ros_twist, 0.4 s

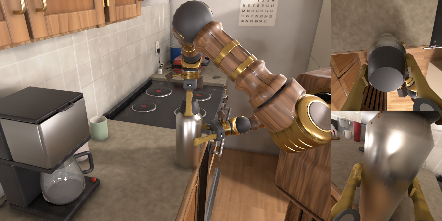R 496 211 131, 28 96 -9, 96 -28 0, 99. L 501 226 251, 0 1 -100, 82 -57 0, 78. Camera -250 701 657, 81 -40 -43, -45 -89 -1

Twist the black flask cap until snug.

right_twist: {linear: {x: 0.000, y: 0.000, z: 0.000}, angular: {x: 0.00, y: 0.00, z: 0.00}}
right_gripper: {position: 0.089}
left_twist: {linear: {x: 0.000, y: 0.001, z: -0.006}, angular: {x: -0.01, y: 0.00, z: -1.95}}
left_gripper: {position: 0.068}
